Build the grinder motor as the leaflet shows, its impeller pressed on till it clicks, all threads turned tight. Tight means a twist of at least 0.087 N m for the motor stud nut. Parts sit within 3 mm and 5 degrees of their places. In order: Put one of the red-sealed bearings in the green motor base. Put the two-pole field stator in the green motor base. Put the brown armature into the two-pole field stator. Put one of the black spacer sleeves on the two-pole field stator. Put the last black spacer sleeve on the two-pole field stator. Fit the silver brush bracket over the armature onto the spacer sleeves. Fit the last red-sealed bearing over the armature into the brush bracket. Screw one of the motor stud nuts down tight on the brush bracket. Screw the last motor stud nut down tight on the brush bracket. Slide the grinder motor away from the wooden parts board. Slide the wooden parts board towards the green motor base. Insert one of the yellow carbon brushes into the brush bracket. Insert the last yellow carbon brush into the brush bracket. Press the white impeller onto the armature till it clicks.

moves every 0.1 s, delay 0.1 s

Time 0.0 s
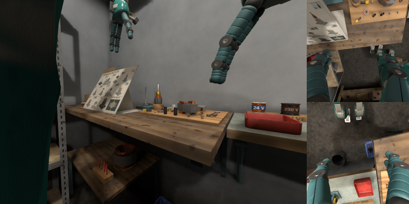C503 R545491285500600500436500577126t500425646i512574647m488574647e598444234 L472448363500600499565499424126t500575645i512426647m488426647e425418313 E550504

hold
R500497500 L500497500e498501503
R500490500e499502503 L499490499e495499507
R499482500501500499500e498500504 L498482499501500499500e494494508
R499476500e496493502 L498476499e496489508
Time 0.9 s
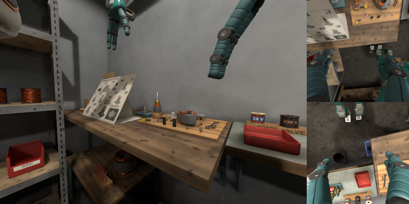C504 R543490283501600501436500577126t500425646i512574647m488574647e594454233 L470446361501600501565499424126t500575645i512426647m488426647e421425316 E550504

R499479500e493481494 L499479499e497475497
R500481500e493483493 L500480499e498474495
R501481500e492484492 L502481501e501471493
R501486500500500501500e491489492 L503486502500500501500e503470492
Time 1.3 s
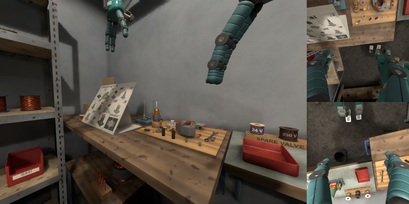C503 R542493282501600501436500577126t500425646i512574647m488574647e589458230 L469450360502600500565499424126t500575645i512426647m488426647e419425313 E550504

R501495501499500502500e492496492 L504495503499500502500e504475493
R501503501e496504497 L504503503
R501505501 L502505503
R501502501
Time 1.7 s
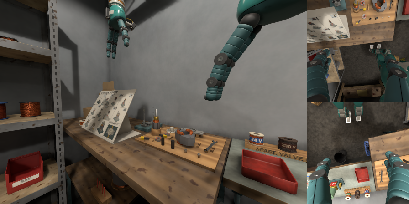C503 R543499283499600499436500577126t500425646i512574647m488574647e587464228 L470456361500600499565500424126t500575645i512426647m488426647e421424312 E550504

hold
hold
E481500
hold
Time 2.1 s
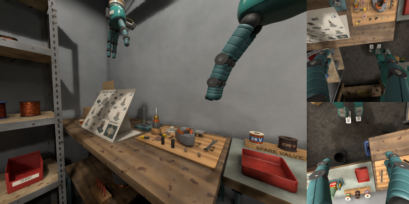C503 R541498284500600500433500574126t500425646i512574647m488574647e587463231 L465455360500600500567500426126t500575645i512426647m488426647e418424309 E548504

hold
hold
hold
hold
hold
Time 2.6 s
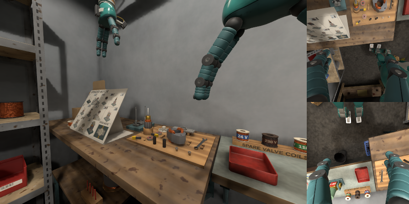C503 R539498285500600500431500572126t500425646i512574647m488574647e587463233 L461455358500600500570499428126t500575645i512426647m488426647e415424306 E546504

B501504499
B502509496
B504514494
B505519493
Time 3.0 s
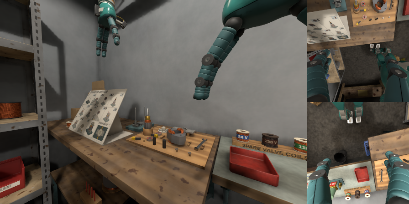C503 R539498285500600500431500572126t500425646i512574647m488574647e587463233 L461455358500600500570500428126t500575645i512426647m488426647e416424305 E546504

B506523491
B508526489
B509530488
B509532487
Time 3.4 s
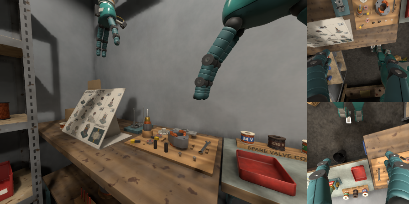C503 R539498285500600500431500572126t500425646i512574647m488574647e587463234 L461455358500600500570500428126t500575645i512426647m488426647e415424306 E546504

B509534486
B510535486
B510536486
B510536486
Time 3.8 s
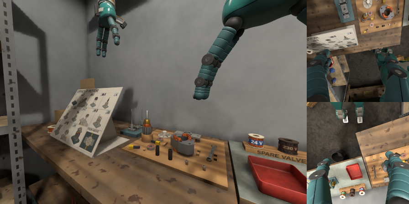C503 R539498285500600500431500572126t500425646i512574647m488574647e588463232 L461455358500600500570500428126t500575645i512426647m488426647e416424304 E546504

B510535486
B509533486
B508531488
B508528489
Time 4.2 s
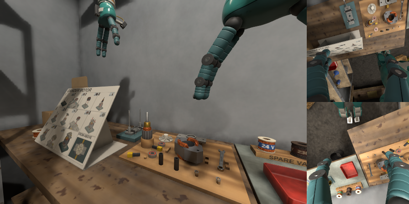C504 R539498285500600500431500572126t500425646i512574647m488574647e587463233 L461455358500600500570499428126t500575645i512426647m488426647e415424306 E546504

B507524490
B505520492
B504516494
B503511495
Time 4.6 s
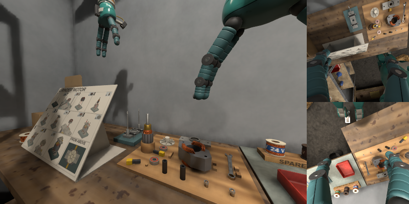C504 R539498285500600500431500572126t500425646i512574647m488574647e587463233 L461455358500600500570499428126t500575645i512426647m488426647e415424305 E546504

B502506497
hold
hold
hold
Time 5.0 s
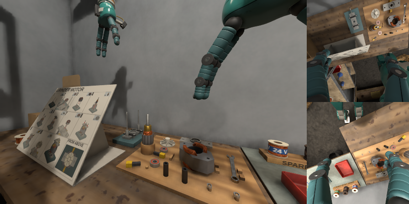C503 R539498285500600500431500572126t500425646i512574647m488574647e587463233 L461455358500600500570500428126t500575645i512426647m488426647e415424306 E546504

hold
hold
hold
hold
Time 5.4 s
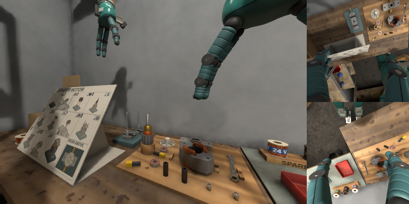C503 R539498285500600500431500572126t500425646i512574647m488574647e587463233 L461455358500600500570500428126t500575645i512426647m488426647e415424306 E546504

hold
E500507
E498528
E496555
E495572
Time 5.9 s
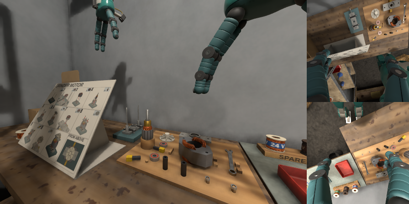C509 R539496285500600500430500572126t500425646i512574647m488574647e587460234 L460453358500600500570499429126t500575645i512426647m488426647e415422305 E545509

E495567
hold
hold
hold
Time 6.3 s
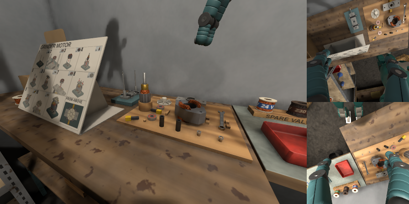C522 R538491286500600500429500571126t500425646i512574647m488574647e587455235 L458447357500600500571499430126t500575645i512426647m488426647e414417303 E544522

hold
hold
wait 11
R506501492e508495492 L506500499t500494500i500506500m500506500
R513502483e517489482 L512500499t500488500i500512500m500512500
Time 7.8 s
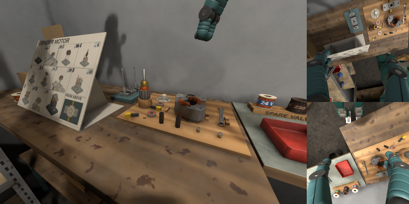C523 R538491285500600500429500570126t500425646i512574647m488574647e588454234 L458447357500600500571499430126t500575645i512426647m488426647e414416303 E544523

R519503476e522485473 L515500498t500488500i500512500m500512500
R522503472e524482467 L515500498t500490500i500511500m500511500
R522503470e523484465 L515500498t500493500i500511500m500511500
R523504470e522494467 L515501499t500495500i500511500m500511500
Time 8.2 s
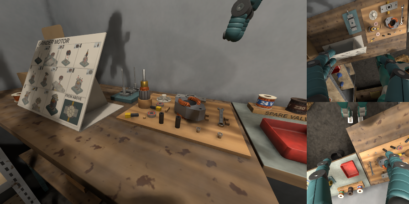C523 R546492274500600500429500571126t500425646i512574647m488574647e598448220 L464448356500600500571500430103t500561646i512441647m488441647e419414303 E544523

R523503470 L515499499t500495500i500511500m500511500
R524504470 L515500498t500494500i500511498m500511498
R523503470 L514500498t500492500i500511494m500511494
R523503470 L514500498t500492499i500512488m500512488
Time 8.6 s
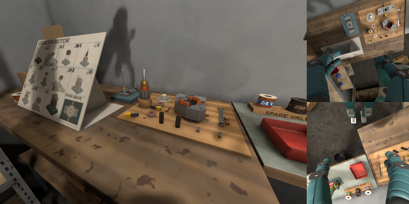C523 R556494261500600500429499571126t500425646i512574647m488574647e607449205 L471447356500600500571500430082t500554646i512455646m488455646e423411303 E544523

R523503470 L514500498t500491498i500512486m500512486
R523504470 L515500498t500491495i500511490m500511490e510499503
R523504470 L515500499t500491492i500510495m500510495e508502505
R523503470 L514501499t500490488i500503498m500503498e509501504
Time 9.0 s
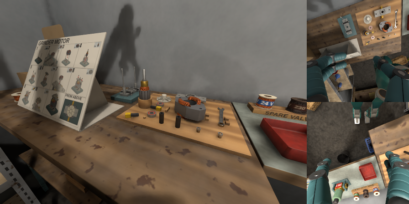C523 R566495247500600500429500571126t500425646i512574647m488574647e612451188 L477447355500600500571500430056t500543643i512470632m488470632e428411304 E544523

R523503470 L514500498t500489488i500504499m500504499e509501504
R523504470 L515500498t500490492e509502505
R523503470 L515500498t500493496e510500503
R523503470 L515500498t500500503i500502499m500502499e511499501
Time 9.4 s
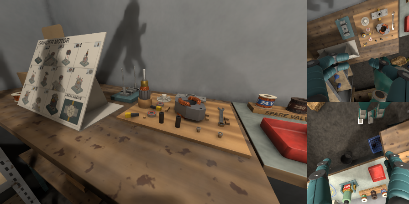C523 R576497234500600500429500571126t500425646i512574647m488574647e613451168 L483447354500600500571500430038t500530630i512474631m488474631e432411305 E544523

R523504470 L514500499t500496501i500508497m500508497e511501503
R523504470 L514500499t500499499i500500501m500500501e510502505
R523504470 L514500498t500497498i500498501m500498501e510501504
R524503470 L512500498
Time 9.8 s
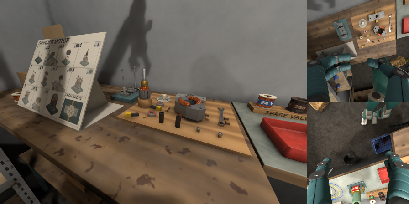C523 R586498220500600500429500571126t500425646i512574647m488574647e608450147 L490447353500600500571500430032t500527630i512478630m488478630e437412306 E544523

R523504470 L507502499
R522503471
R520503473
R518503476
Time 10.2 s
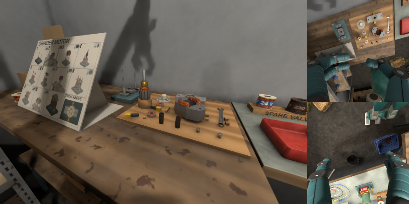C523 R597500206500600500429500571126t500425646i512574647m488574647e599446131 L492448353500600500572500430034t500526630i512475631m488475631e438412307 E544523

R514502482
R511502487
R506501492
hold
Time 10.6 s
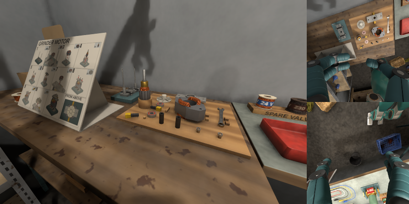C523 R602501199500600500429500571126t500425646i512574647m488574647e593443125 L492448353500600500572500430034t500526630i512475631m488475631e438412307 E544523

hold
hold
hold
L500499500
L499498501500500499500
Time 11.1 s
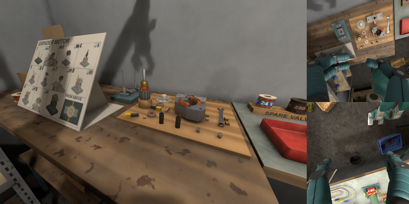C523 R602501199500600500429500571126t500425646i512574647m488574647e593443125 L492448353500600500572500430034t500526630i512475631m488475631e438412306 E544523

L498497501500500498500
L497495501501500497500
L495493501501501496500
L494491501501501495500
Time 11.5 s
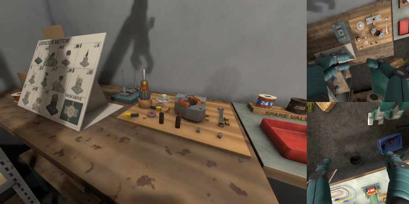C523 R602501199500600500429500571126t500425646i512574647m488574647e593443125 L491446353505600501571497430034t500526630i512475631m488475631e435412306 E544523

L493490501502500495500e489499496
L492489502502500494500e488498495
L491488502502501492500e484501497
L490485501502501491500e481501497
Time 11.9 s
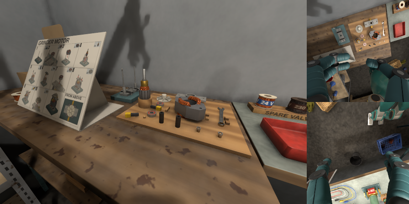C523 R602500199500600500429500571126t500425646i512574647m488574647e593443125 L488440354515599504570492429034t500526630i512475631m488475631e429411305 E544523

L489487502502501491500e481503498
L488485502502501490500e480504497
L488487502502502489500e479507498
L489485501503503488500e478508498
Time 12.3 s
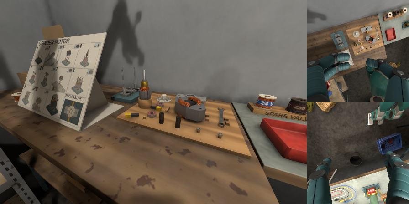C523 R602501199500600500429500571126t500425646i512574647m488574647e593443125 L483433355533594507566482427034t500526630i512475631m488475631e420413304 E544523

R500499500 L489485500503503488500e478509498
L489486501502503487500e478511500
L489487501502504486500e478514501
L491488501502504486500e479516502
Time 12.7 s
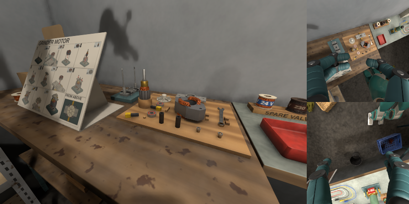C523 R602501199500600500429500571126t500425646i512574647m488574647e593443125 L479427355549587508558474423034t500526630i512475631m488475631e411418304 E544523

L493488500503505485500e480518504
L494487499503506484500e481519505
L497489499502507484500e485521508
L500488498503508484500e488521509
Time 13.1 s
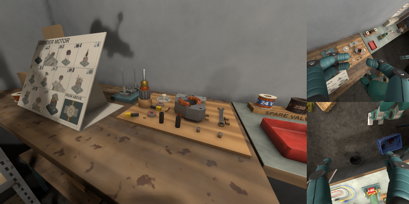C523 R602501199500600500429500571126t500425646i512574647m488574647e593443125 L478421355571570505541464416034t500526630i512475631m488475631e403427306 E544523

L503487497503508484500e491522511
L506487495503509484500e494523513
L509486494503511484500
L513485492503512484500
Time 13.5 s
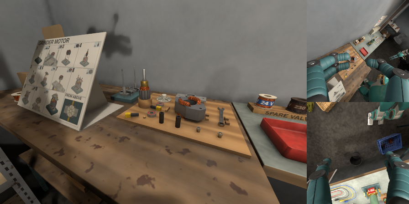C523 R602501199500600500429500571126t500425646i512574647m488574647e593443125 L481414353586551496518461410034t500526630i512475631m488475631e400436311 E544523

L516484489504512484500e506523519
L518485489504511486500e511523521
L521500500502505494500e514516519
L523526518500495507500e514510515
